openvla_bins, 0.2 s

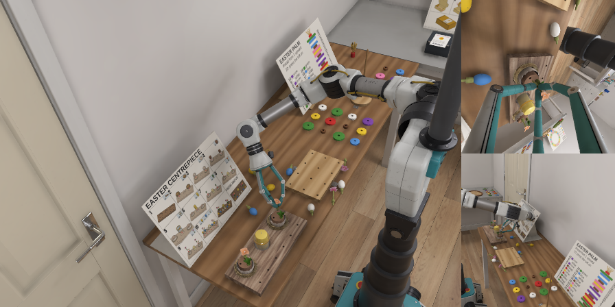R 168 186 1616, 37 93 8, 35 -6 -93, 4, tips 0 -11 198, 6 4 199, -6 4 199. Base. Camera 1388, -10 -70 -70

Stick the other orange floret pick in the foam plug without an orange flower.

128 129 131 132 126 129 0 128 128 128 128 128 128 128 128 128 128 128 128
